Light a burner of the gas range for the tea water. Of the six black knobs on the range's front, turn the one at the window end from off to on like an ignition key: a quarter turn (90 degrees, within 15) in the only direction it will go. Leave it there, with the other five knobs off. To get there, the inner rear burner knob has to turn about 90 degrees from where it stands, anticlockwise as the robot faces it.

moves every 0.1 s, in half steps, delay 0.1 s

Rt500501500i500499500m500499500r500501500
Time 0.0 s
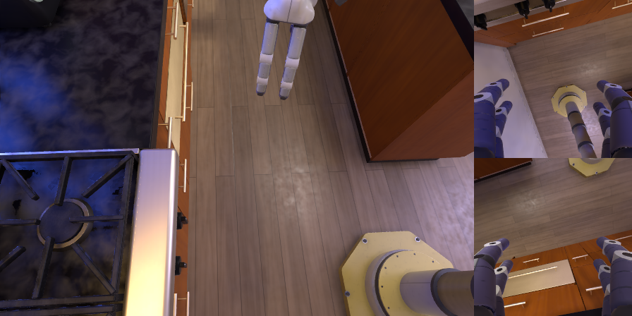C565 R532637394500600500481500402202t529383735i529616735m471616735r471384735e640569439 L544618210500600500519500598202t529617735i529383734m471383734r471617734e580564102

R498502497497502502500t500512500i500488500m500488500r500512500
R494506489491504505500
R488512481483508508500t500510500i500489500m500489500r500511500
R482514474476510511500t500506499i500490499m500490499r500510499
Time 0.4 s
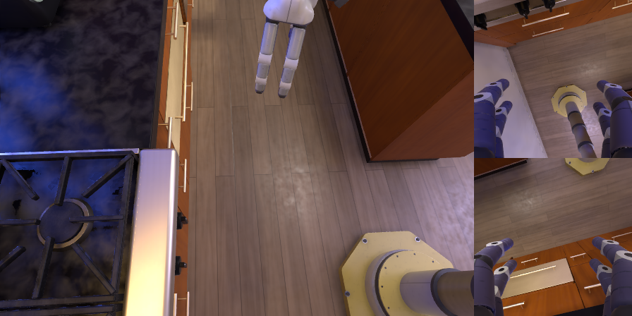C565 R530639391497600494478493403183t529395735i529604735m471604735r471396735e641571440 L544618210500600500519500598202t529617735i529383734m471383734r471617734e580564102

R481516469473512514500t500505500i500489500m500489500r500511500
R480518465468514515500t500506500i500489500m500489500r500511500
R477518465467516516500t500507500i500489500m500489500r500511500
R477520462466516514500t500508500i500489500m500489500r500511500
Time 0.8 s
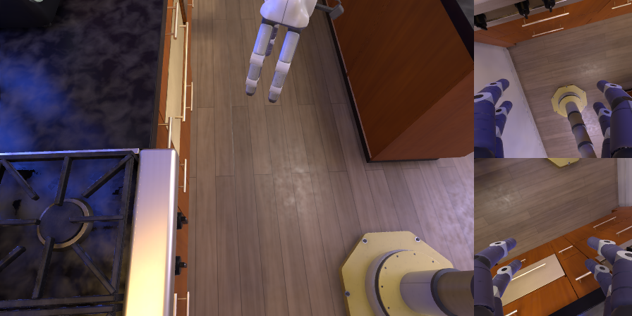C565 R525642383485595474470471409162t529403735i529591735m471591735r471409735e647578445 L544618210500600500519500598202t529617735i529383734m471383734r471617734e580564102

R479520461464518513500t500508500i500489500m500489500r500511500
R478520459466518512500t500509500i500489500m500489500r500511500
R478520459467518513500t500509500i500488500m500488500r500512500
R477520457464518513500t500509500i500489500m500488500r500511500
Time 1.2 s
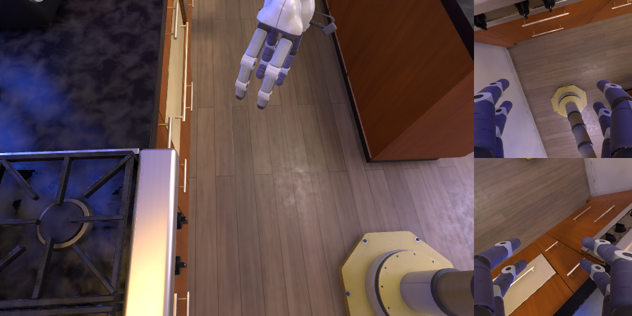C565 R519647373473585455461448424137t529414735i529577735m471577735r471423735e653587449 L544618210500600500519500598202t529617735i529383734m471383734r471617734e580564102

R479522458465518510500t500509500i500488500m500488500r500512500
R479522458466518509500t500509500i500488500m500488500r500512500
R480520455467520510500t500510500i500488500m500488500r500512500
R481520456466520509500t500510500i500488500m500488500r500512500
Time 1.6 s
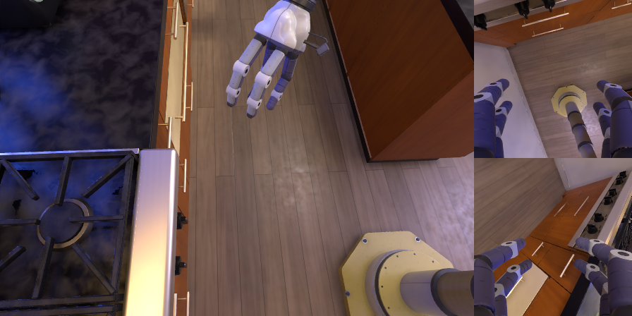C565 R513651363461571441455430445111t529426735i529563735m471563735r471437735e658595451 L544618210500600500519500598202t529617735i529383734m471383734r471617734e580564102

R481520456466520509500t500510500i500488500m500488500r500512500e525538509
R480522452467522506500t500511500i500488500m500488500r500512500e523536507
R483522450468522505500t500512500i500488500m500488500r500512500e518538504
R484520451469522506500t500512500i500488500m500488500r500512500e517540502
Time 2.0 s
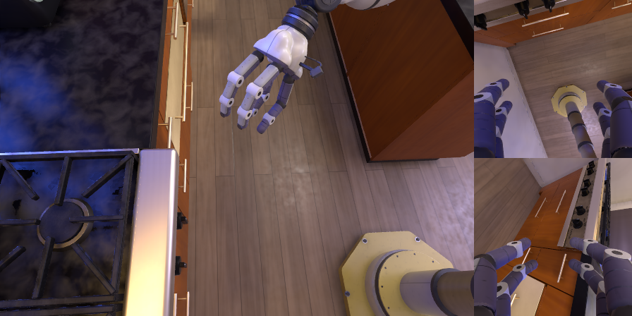C565 R508654352449554434451418471083t529440735i529549735m471548735r471451735e661603452 L544618210500600500519500598202t529617735i529383734m471383734r471617734e580564102

R483522452469522506500t500512500i500489500m500489500r500511500e512540499
R483522450468524505500t500512500i500494500m500494500r500506500
R483520447470524504500t500512500i500496500m500496500r500504500
R484520444471524502500t500502500e487506493
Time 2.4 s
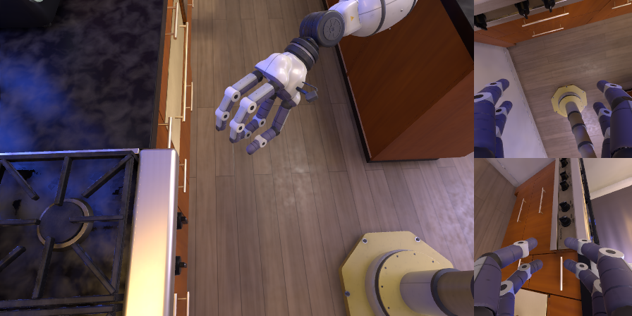C565 R503658341436538434451413498058t529455735i529539735m471539735r471461735e662610451 L544618210500600500519500598202t529617735i529383734m471383734r471617734e580564102

R484520441471526502500t500507498i500487497m500487497r500513497e469476489
R484518441471526502500t500505500i500499500m500500499r500501500e458460485
R488518443473528501500t500511497i500488496m500488496r500512496e450466478
R487518444474528500500t500502501i500506501m500506501r500494501e446488471
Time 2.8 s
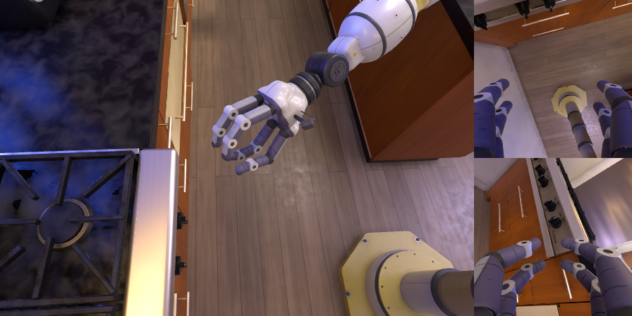C565 R499661329423523440455415526044t529463734i529532733m471533733r471468733e653605447 L544618210500600500519500598202t529617735i529383734m471383734r471617734e580564102

R484524444475532497500e445518462
R486526440478530497500e454554458
R487518442479530499500m500504501e461576454
R488518440480530501500
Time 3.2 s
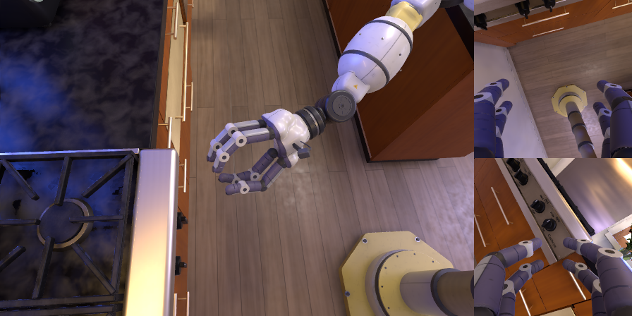C565 R495665318411514456462423551049t529462735i529537734m471537734r471463734e643615439 L544618210500600500519500598202t529617735i529383734m471383734r471617734e580564102

R487518439480532501500
R487516439480534501500
R490514439481534502500e443570415
R488514440483532501500e444564409
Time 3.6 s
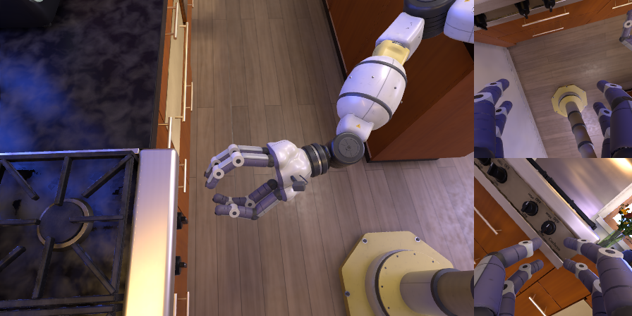C565 R492668306403510476476431569050t529462735i529537734m471538734r471463734e632630424 L544618210500600500519500598202t529617735i529383734m471383734r471617734e580564102

R489510447486530501500e451562409
R492510451488528501500e458558411
R493508459490524503500e465546420
R495506468491518502500
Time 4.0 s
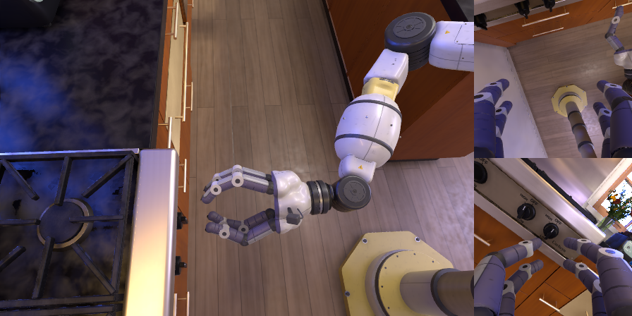C565 R489671297400508495491438578050t529462735i529537734m471538734r471463734e623641406 L544618210500600500519500598202t529617735i529383734m471383734r471617734e580563102

R498504478496512501500
R500500490
hold
hold
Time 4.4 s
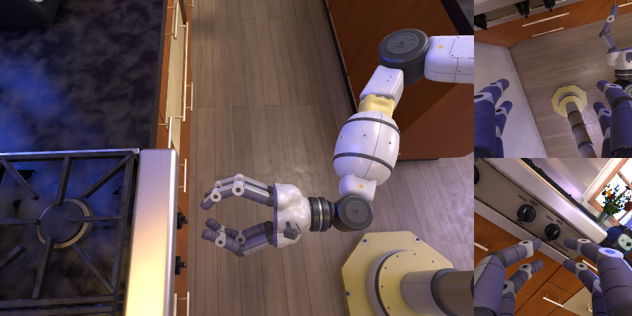C565 R489671294400507500496440580050t529462735i529537734m471538734r471463734e620644400 L544618210500600500519500598202t529617735i529383734m471383734r471617734e580564102

R497500500t500501500m500499500
R484504500t500512500i500489500m500489500r500511500
R469506499
R463504499t500511500i500489500m500489500r500511500e487494487
R466500499t500504499i500495499m500495499r500505499e486488488
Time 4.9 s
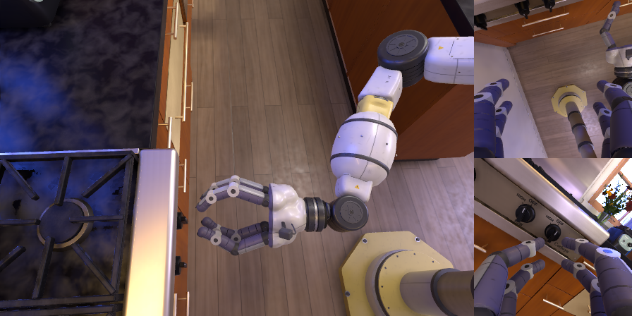C565 R484672294400507500496440580030t529473735i529528734m471529734r471472734e619644398 L544618210500600500519500598202t529617735i529383734m471383734r471617734e580564102

R472498500t500513495i500482494m500482494r500518494e488490491
R474500500504500499500t500504499i500495499m500495499r500505499
R480500498507498499500t500511497i500485495m500485495r500515495
R484498500508500501500t500493503i500508504m500507504r500492504
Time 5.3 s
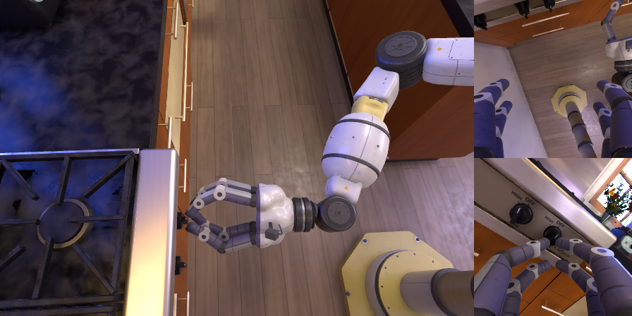C565 R478672294400507501496438578009t529482732i529517731m471517731r471483731e617643396 L544618210500600500519500598202t529617735i529383734m471383734r471617734e580564102

R487496503513500500500t500493503i500509504m500507503r500493503
R484496502517500499500t500492503i500510505
R487494503524502499500t500495502i500507503e482470494
R494494505534504498500t500498501i500502502e478464492 L500500500
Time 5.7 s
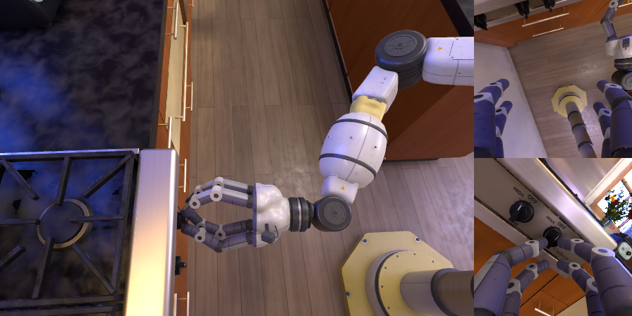C565 R476671295400506501497430571024t530475735i529525734m471523734r471477734e615640395 L544618210500600500519500598202t529617735i529383734m471383734r471617734e580564102

R494492505539504497500i500501501e478464492
R497494505539504497500i500499500e479468493
R497492502537502499500t499502499i500497499
R497492502538504500500t499503499i500496499
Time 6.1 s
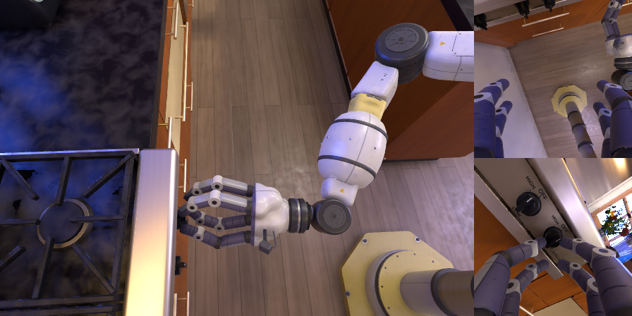C565 R476670296400505504498413549031t530472736i529528736m471523734r471477734e611633394 L544618210500600500519500598202t529617735i529383734m471383734r471617734e580564102

R498490501538504500500t499505498i500495498e480470485
R498490501538504500500i500494498e478464485
R497490500538504500500t500506498i500493498e480468485
R499492498538504500500t500507497i500493498e482472484
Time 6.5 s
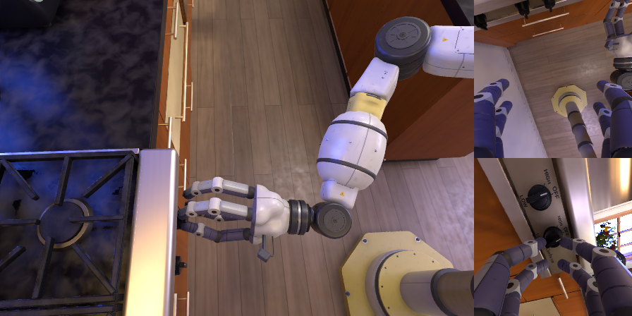C565 R476668297400502507500402522030t529472736i529528735m471523734r471477734e607627391 L544618210500600500519500598202t529617735i529383734m471383734r471617734e580564102

R499490498538504500500i500492498e482472484
R499492498538504500500t500508497i500491498e482474481
R499492498538504500500t500506498i500492497m500496499r500504499e482472481
R499492498537504501500t500509498i500487496m500490497r500509497
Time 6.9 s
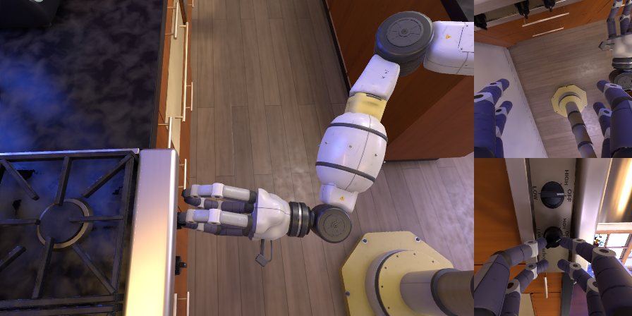C565 R476666297400498509501400493029t529474735i529528735m471523734r471477734e603621388 L544618210500600500519500598202t529617735i529383734m471383734r471617734e580564102

R499492496537506501500t500513495i500481493m500485494r500515494
R499492496538506500500i500481493m500487495r500513495e484476477
R499494496538504503500t500510496i500485494m500495498r500505498e485472481
R498494497538504503500t500504499i500489497m500501501r500499501
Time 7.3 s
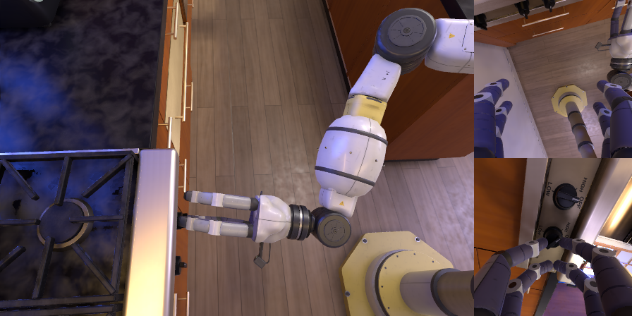C565 R477663296401494510502406465021t530478733i529524734m471511730r471489730e600616384 L544618210500600500519500598202t529617735i529383734m471383734r471617734e580563102

R498496497538504503500i500493499m500503502r500497502
R498496497538504503500t500502500i500494499m500504502r500496502e486478476
R496496495538504503500t500502500i500496499m500505502r500495502
R496496495537504501500t500501500i500497499m500505501r500495501
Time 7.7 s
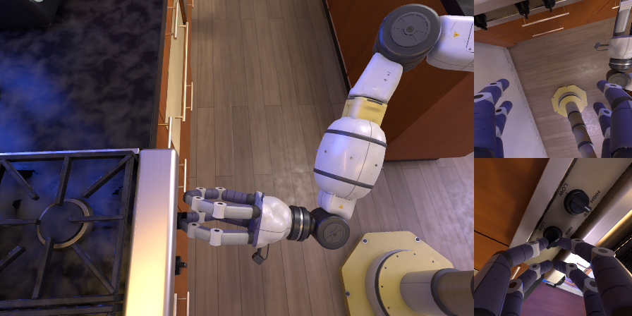C565 R477662295401487509505420440021t530478734i529524734m471514732r471486732e598611381 L544618210500600500519500598202t529617735i529383734m471383734r471617734e580563102

R495498497530504502500t500500501m500505501r500495501
R496500498520504502500i500498500m500504501r500496501e492488483
Ri500498500
R494500499503502500500t500499500i500498500m500502501r500498501
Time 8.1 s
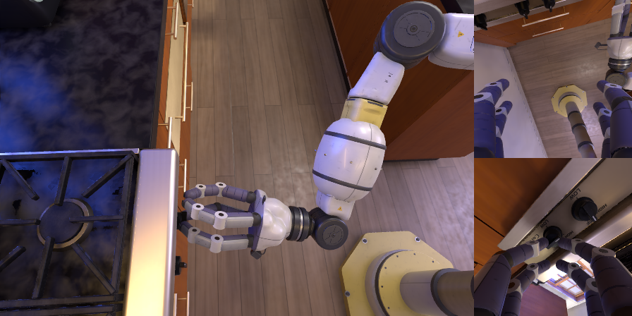C565 R477661294402484508505433426021t530478734i529525734m471520733r471480733e596609379 L544618210500600500519500598202t529617735i529383734m471383734r471617734e580564102

Ri500498500
hold
R496502501i500499500
R505502503497502500500
R517502505494502499500t500499500i500501500m500501500r500499500
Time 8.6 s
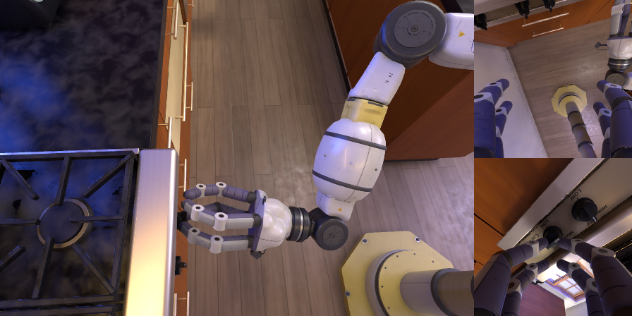C565 R478661294402485508504433426022t530477734i529525734m471521734r471479734e597609379 L544618210500600500519500598202t529617735i529383734m471383734r471617734e580564102

R532502502493500501500t500497500i500503500m500503500r500497500e506504513
R548502503t500495500i500505500m500505500r500495500e506504513
R559502504498500501500t500484500i500516500m500518500r500482500e506502518
R568500505t500480500i500519500m500522500r500478500e508504519
